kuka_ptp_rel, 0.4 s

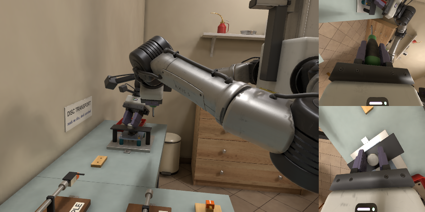R joints 79 34 -86 98 -101 54 3, 582 -52 97, 28 50 -82, 88 -48 0, 31. L joints 71 58 -59 109 122 -66 -135, 490 187 246, 1 -82 -58, 0 -58 82, 29. Torso joints 253. Base. Camera 461 836 350, 1 -98 -20, -100 -3 5

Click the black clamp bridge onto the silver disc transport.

R: PTP_REL {A1 -0.69, A2 -0.16, A3 -0.22, A4 -0.40, A5 -0.54, A6 -0.57, A7 -0.20}
R: GRIP(0.0)
L: GRIP(0.4)
